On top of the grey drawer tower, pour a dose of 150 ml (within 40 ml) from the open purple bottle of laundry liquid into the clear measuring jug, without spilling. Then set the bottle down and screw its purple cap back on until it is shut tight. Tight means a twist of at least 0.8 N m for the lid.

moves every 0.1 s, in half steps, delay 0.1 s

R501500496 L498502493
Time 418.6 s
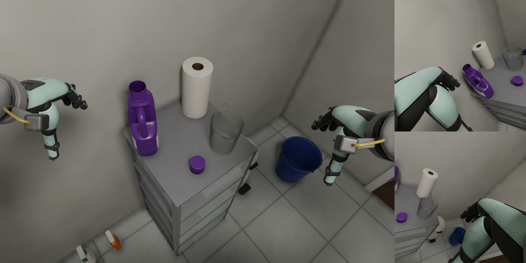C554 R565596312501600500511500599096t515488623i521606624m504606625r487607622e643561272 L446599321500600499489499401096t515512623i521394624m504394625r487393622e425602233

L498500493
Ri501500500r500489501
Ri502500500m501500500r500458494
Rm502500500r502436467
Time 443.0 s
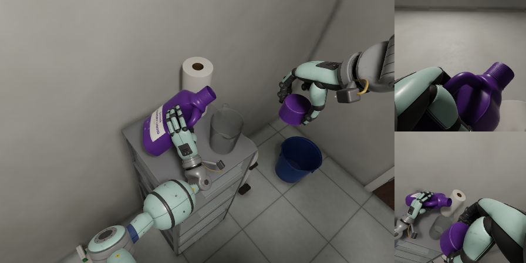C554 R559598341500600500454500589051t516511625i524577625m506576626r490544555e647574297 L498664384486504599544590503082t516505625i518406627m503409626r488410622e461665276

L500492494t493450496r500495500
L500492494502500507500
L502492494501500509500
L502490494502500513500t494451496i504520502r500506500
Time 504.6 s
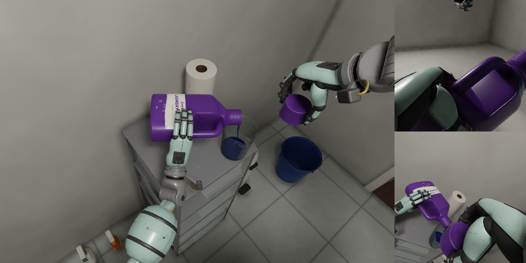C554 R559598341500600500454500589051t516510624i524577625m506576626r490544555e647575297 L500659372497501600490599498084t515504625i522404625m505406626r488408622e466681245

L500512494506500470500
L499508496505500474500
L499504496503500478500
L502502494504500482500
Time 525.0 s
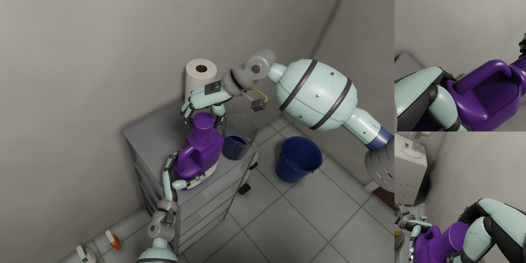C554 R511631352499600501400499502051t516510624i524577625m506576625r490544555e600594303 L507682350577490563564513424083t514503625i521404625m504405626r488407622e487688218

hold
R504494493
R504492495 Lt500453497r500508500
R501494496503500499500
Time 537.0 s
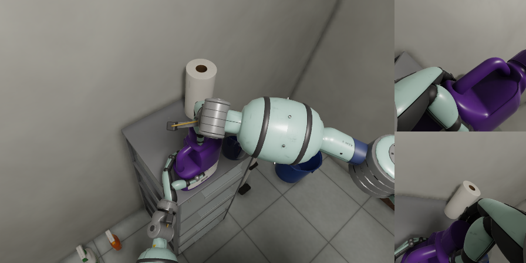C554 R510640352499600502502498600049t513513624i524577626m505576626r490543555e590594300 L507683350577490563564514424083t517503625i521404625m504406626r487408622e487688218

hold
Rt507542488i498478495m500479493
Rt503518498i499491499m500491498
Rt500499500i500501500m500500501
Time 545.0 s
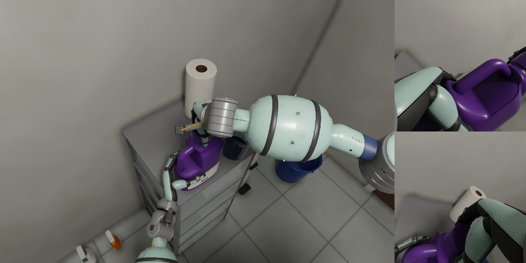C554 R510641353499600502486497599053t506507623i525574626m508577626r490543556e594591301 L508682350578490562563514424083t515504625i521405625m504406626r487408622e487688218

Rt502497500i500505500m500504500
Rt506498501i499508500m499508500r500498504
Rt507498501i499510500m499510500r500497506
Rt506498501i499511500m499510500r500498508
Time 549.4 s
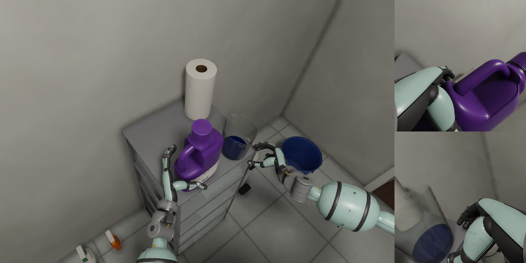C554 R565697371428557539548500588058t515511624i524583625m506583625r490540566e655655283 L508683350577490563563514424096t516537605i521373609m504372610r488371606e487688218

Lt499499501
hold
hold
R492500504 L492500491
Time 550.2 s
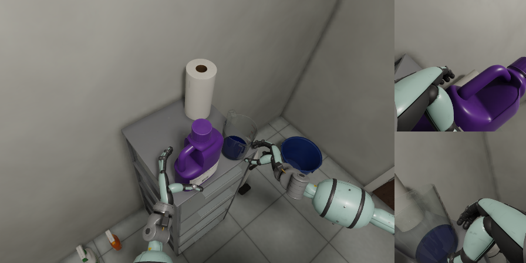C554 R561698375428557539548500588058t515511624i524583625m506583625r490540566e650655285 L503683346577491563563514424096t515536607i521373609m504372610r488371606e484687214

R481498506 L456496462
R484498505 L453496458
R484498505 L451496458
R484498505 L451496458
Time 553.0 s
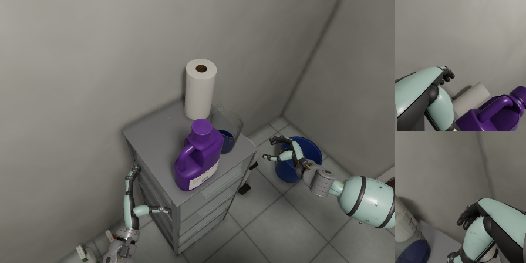C554 R577687372428557539548500588057t515511624i523583625m506583625r490540566e667646281 L481681329577490563563514424096t515534608i521373609m504372610r488371606e477679200

hold
hold
hold
hold
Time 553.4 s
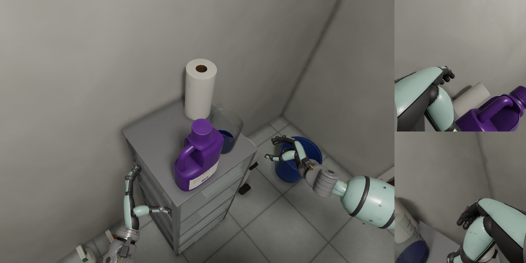C554 R578686371428557539548500588057t515511624i523583625m506583625r490540566e667646281 L481681329577490563563514424096t515534608i521373609m504372610r488371606e477679200

hold
hold
hold
hold
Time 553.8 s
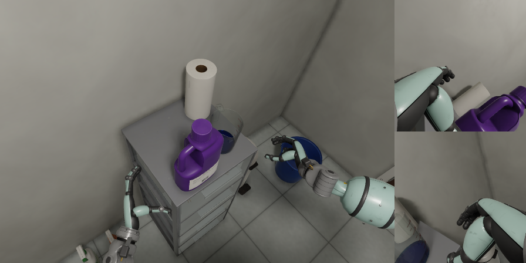C554 R578686371428557539548500588057t515511624i523583625m506583625r490540566e667646281 L481681329577490563563514424096t515534608i521373609m504372610r488371606e477679200

hold
hold
hold
hold
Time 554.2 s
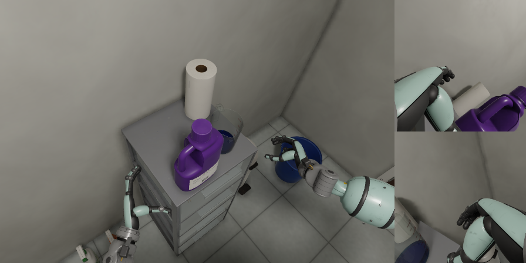C554 R578686371428557539548500588057t515511624i523583625m506583625r490540566e667646281 L481681329577490563563514424096t515534608i521373609m504372610r488371606e477679200

hold
hold
hold
hold
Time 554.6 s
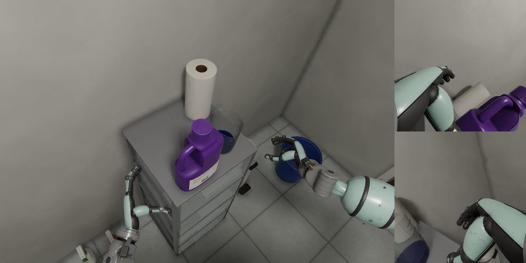C554 R578686371428557539548500588057t515511624i523583625m506583625r490540566e667646281 L481681329577490563563514424096t515534608i521373609m504372610r488371606e477679200

done
